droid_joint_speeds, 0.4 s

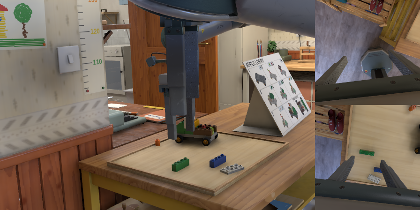R joints 110 49 -117 102 -80 76 72, 603 -322 919, -1 0 -100, -40 -92 1, 80. L joints 105 28 -79 110 -72 102 -95, 515 88 1090, 0 0 -100, 0 -100 0, 128. Torso joints 652. Base. Camera 404 717 1212, 24 -95 -20, -97 -24 -5

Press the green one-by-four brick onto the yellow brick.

[-0.13, -0.02, -0.03, 0.01, -0.13, -0.11, 0.09, 0.38, 0.00, 0.00, 0.00, 0.00, 0.00, 0.00, 0.00, 0.00, 0.000, 0.000, 0.000, 0.000]
